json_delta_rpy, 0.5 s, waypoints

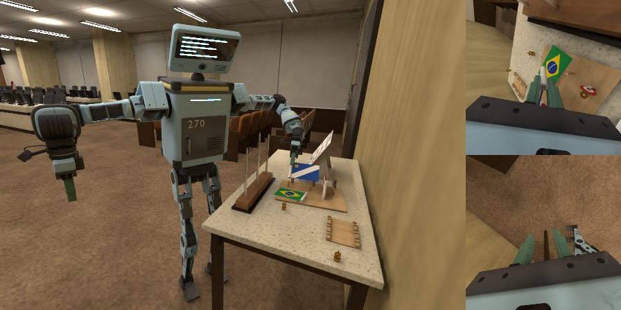R 356 -599 238, 1 0 -100, -100 -4 -1, 38. L 361 395 150, 42 -63 -65, -41 50 -76, 14. Base. Camera 1129 -535 568, -78 54 -31, 56 83 2

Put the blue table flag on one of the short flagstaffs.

{"right": {"position": {"x": 0.7, "y": 0.3, "z": 0.2}, "rotation": {"roll": 0.2, "pitch": 0.2, "yaw": 0.0}}, "left": {"position": {"x": -71.0, "y": -20.0, "z": 172.7}, "rotation": {"roll": 9.2, "pitch": 6.4, "yaw": -22.5}, "grip": 0.09}}
